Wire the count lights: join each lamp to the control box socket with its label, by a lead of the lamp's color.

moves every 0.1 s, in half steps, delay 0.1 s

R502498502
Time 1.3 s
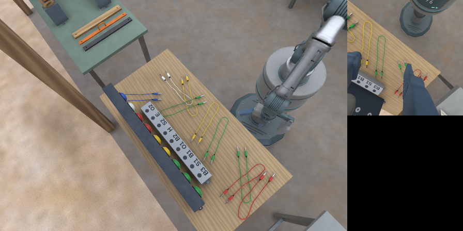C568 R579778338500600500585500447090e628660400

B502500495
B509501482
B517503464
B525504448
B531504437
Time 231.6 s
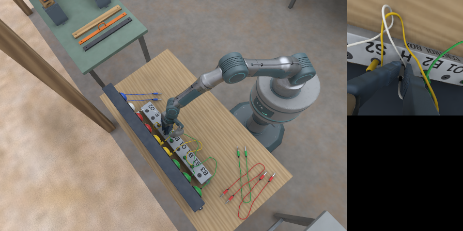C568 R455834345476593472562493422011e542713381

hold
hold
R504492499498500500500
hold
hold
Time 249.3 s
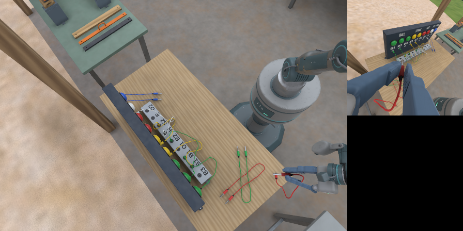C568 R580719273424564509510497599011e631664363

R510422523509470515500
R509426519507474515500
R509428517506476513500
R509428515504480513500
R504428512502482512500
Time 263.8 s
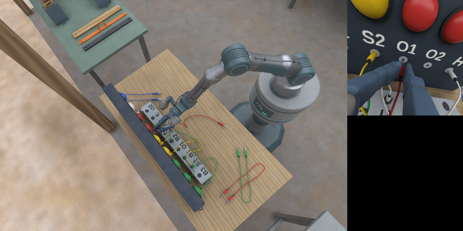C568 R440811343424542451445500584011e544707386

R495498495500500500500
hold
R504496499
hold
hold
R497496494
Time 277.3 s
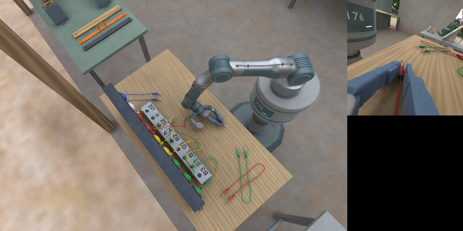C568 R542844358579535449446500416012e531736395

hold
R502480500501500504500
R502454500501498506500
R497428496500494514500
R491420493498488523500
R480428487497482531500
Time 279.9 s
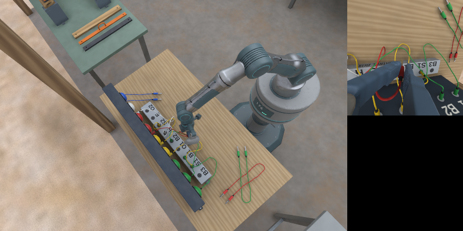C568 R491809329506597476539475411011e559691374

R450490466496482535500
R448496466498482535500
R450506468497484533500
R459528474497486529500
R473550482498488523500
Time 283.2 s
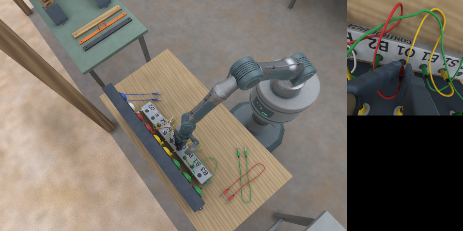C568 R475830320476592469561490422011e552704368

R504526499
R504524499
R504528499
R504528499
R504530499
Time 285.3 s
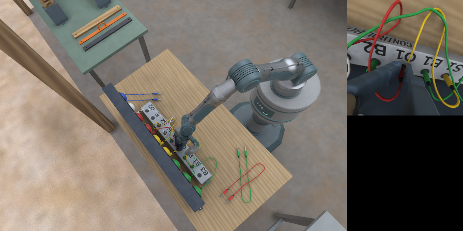C568 R475834320476592469561490422011e550707366

R502502502500500500500
R502498500
hold
hold
R502498500498500500512
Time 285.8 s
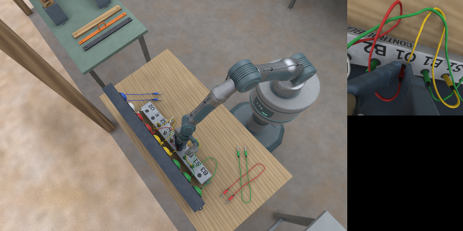C568 R475834320476592470561490422011e551706367

hold
hold
hold
hold
R498496500
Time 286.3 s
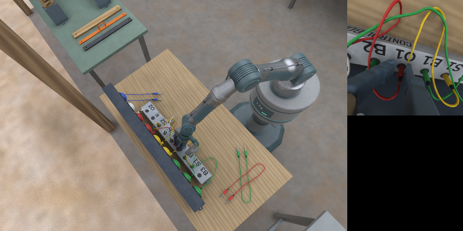C568 R475834319476592469561490422023e551706367

R495492497
hold
hold
hold
R500496502500500500477
hold
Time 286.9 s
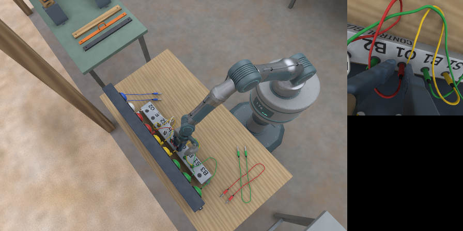C568 R474834319476592469561489422023e551706367

hold
hold
hold
hold
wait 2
R502502500
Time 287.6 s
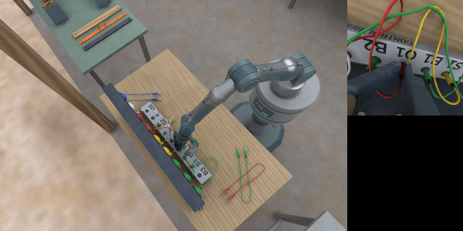C568 R474834319477592469561489422012e551706367

R502506500502500500500
R502512500502500498500
R502516500
R504520499
R504526501
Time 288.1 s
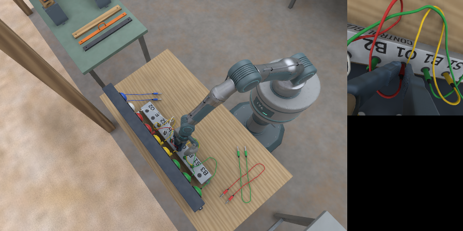C568 R474834319476592469561490422011e550707367

R504528501
R504530501503500495500
R504532501501500494500
R504534501498500490500
R504536501
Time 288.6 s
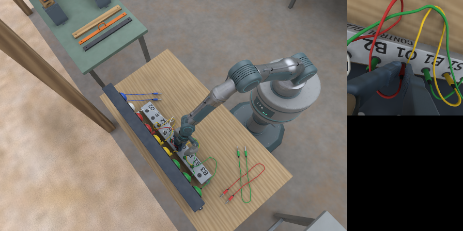C568 R474834319477592469561489422011e550708367

R504538501503500493500
hold
hold
R504538499501500494500
hold
R504536499
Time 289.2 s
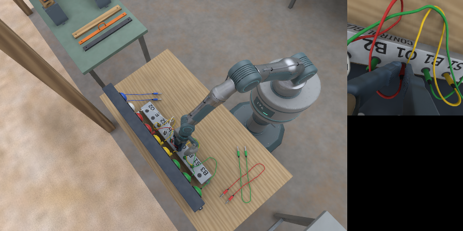C568 R474834319476592469561490422011e550708366

R504522499501500496500
R504506499500500500500
R504498499
R504494499
hold
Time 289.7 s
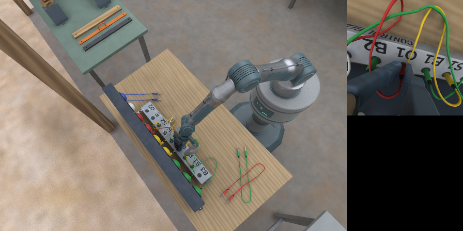C568 R474834319476592470561490422011e551706366

hold
hold
R502494500498500500512
hold
hold
hold
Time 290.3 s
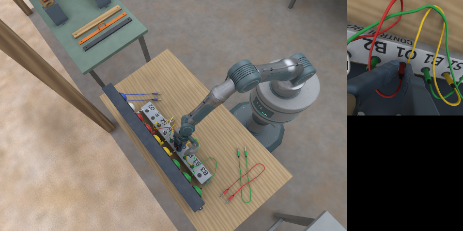C568 R474833319476592469561490422023e551706367

R505492503
R509482505
R514462510502500500500
R521442519504498497500
R530428523509494494500
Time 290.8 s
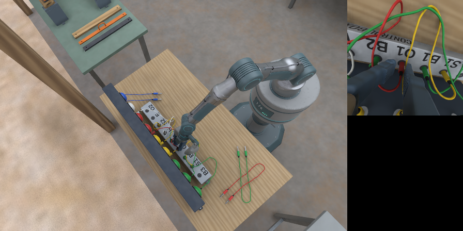C568 R475828320476592470561490422023e554700368

R543424525519490491500
R556434519528486487500
R567452511534484486500
R574474504536482486500
R577486499536482486500
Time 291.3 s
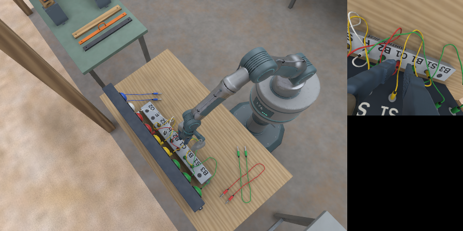C568 R488813325487598487569500428023e564690367

R577494498536482484500
R576498496536482484500
R576500494536482484500
R578502491534482484500
R578504491534482484500
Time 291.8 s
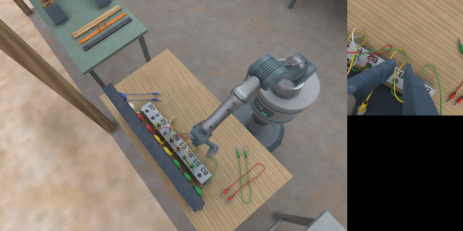C568 R507812324499599517581510442023e569691357

R576504492534484486500
R574504492534484486500
R574504492534484484500
R574506492534482484500
R572508492534482484500
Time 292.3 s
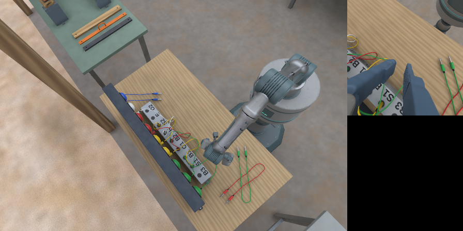C568 R524813322506590543589515457023e573695346

R572508492534482486500
R572508492534484486500
R569508491534484486500
R569508491534484484500
R567510491534484484500
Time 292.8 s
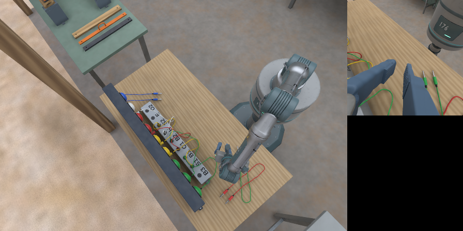C568 R542816319507572569596514476023e579706332

R568512493534484484500
R566518493532482485500
R566524493532482487500
R556538495530486487500
R540556495525488490500
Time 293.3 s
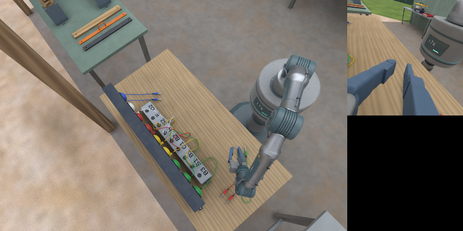C568 R559820316502548588600505495023e588721318

R522562500517492493500
R511554502508496497500
R503538504
R500524502
R501514504
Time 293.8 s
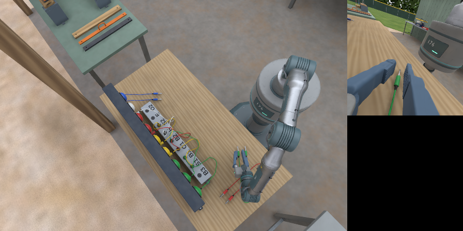C568 R565834315499535594600500501023e590739311

R500506502500500500500
hold
R500500502
hold
hold
hold
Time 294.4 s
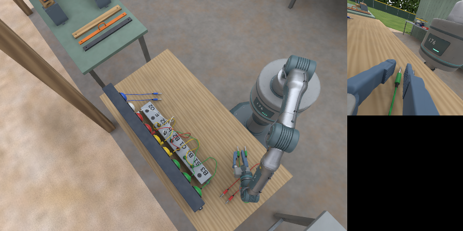C568 R565836315499535594600500501023e590741311

hold
hold
R499498506
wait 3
R501518504
R501536506498500498500
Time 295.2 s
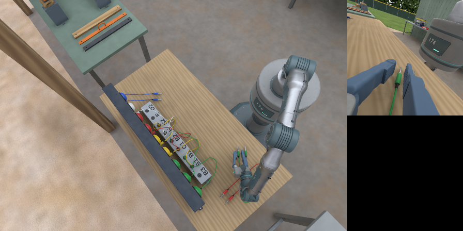C568 R565837316499535594600500501023e590742311

R501538508
R501524504
R501514504
R500506502
hold
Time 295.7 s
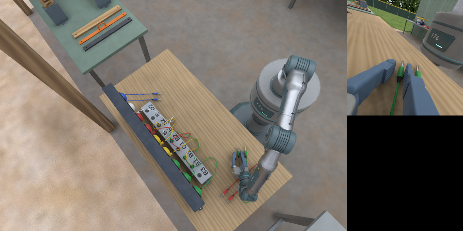C568 R565844316499536593600500501023e590747310

hold
R500498500
R502494498
R501494496
R502498498
R502502502
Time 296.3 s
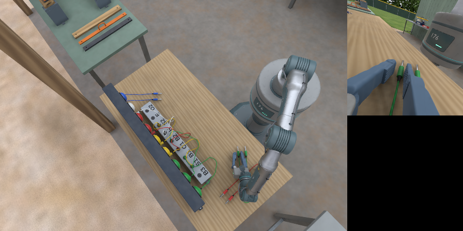C568 R565844315499536593600499501023e590747310

R500504502
R500502502
hold
hold
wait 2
R500502502498500500477
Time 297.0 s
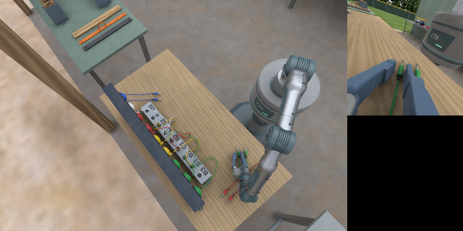C568 R565844315499535593600500501023e590748310

hold
hold
hold
hold
hold
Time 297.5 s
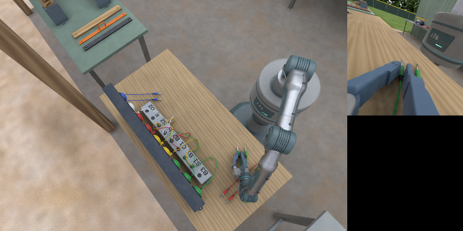C568 R565844315499536593600500501011e590748310

hold
hold
R500478502
R500450502496500503500
R502414498493500505500
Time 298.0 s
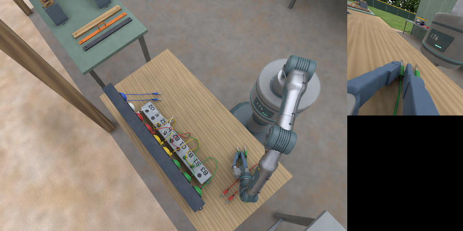C568 R565840315499536593600500501011e590743310

R503394495491500506500
R504384487486502510500
R505386481482506515500
R507386481479508518500
R508388489477510518500
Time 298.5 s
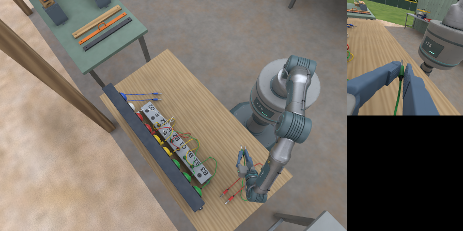C568 R566812311497549587599511498011e595714318

R509386494475512520500
R508386497473514521500
R507388495471516521500
R507390495471516521500
R508394497471516521500
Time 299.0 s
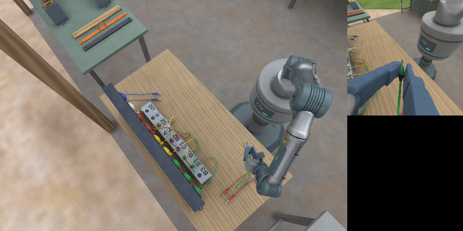C568 R568784309495569573594527481011e602687335

R508396497471514519500
R508400497469514519500
R508402497468516517500
R506402497468516517500
R504402497468516515500
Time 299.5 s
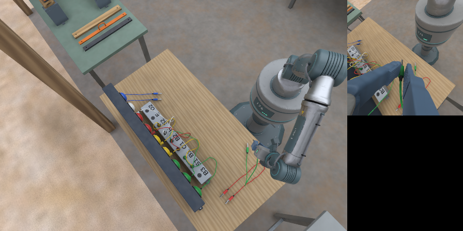C568 R570761308492584554586533462011e609672352

R506404497466516516500
R508406497466516516500
R506406497468514515500
R506406497468514513500
R504404497465516512500
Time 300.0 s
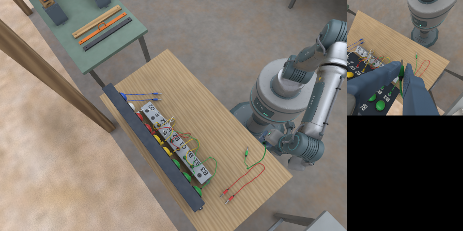C568 R571735306484595526574529439011e619661375

R504402497465516512500
R504406497467516511500
R506412497469514509500
R504418497471514507500
R504424497473512507500
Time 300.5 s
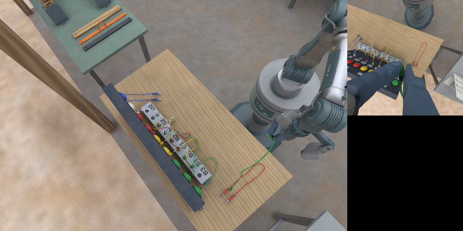C568 R572711304478597501562515423011e625657390

R502428500475512506500
R502430500475510506500
R502430500477508506500
R502428500477508506500
R502428500479506506500
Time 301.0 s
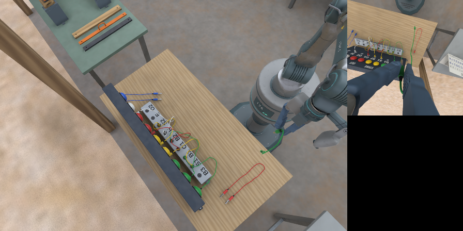C568 R573694303472594482555501416011e629656398

R500426500479506506500
R500422500479504508500
R500418500479504508500
R500424500481502507500
R500438500485502507500
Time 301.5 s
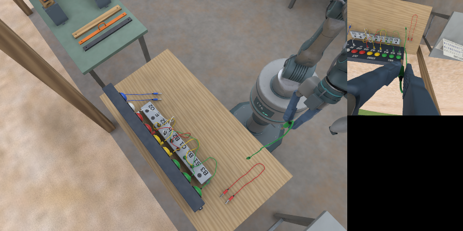C568 R572674302466588467552488415011e630656402

R500462500490500504500
hold
R500496502498500500500
hold
R503498504
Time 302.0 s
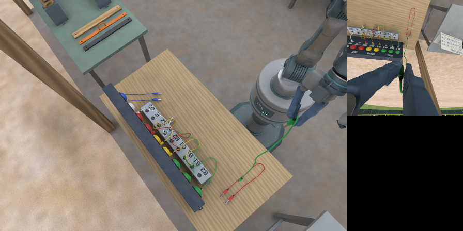C568 R572670302465586463552485416011e631656403

hold
hold
hold
hold
hold
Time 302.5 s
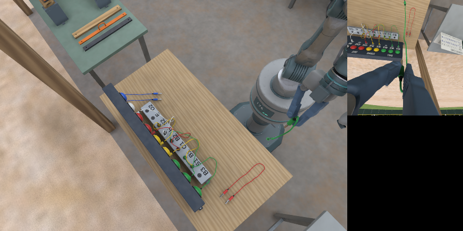C568 R572670302465586463552485416011e631656403

hold
hold
hold
hold
hold
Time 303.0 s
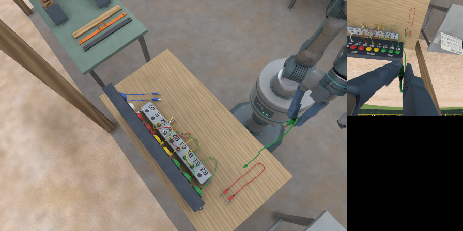C568 R572670302465586463552485416011e631656403

hold
hold
hold
hold
hold
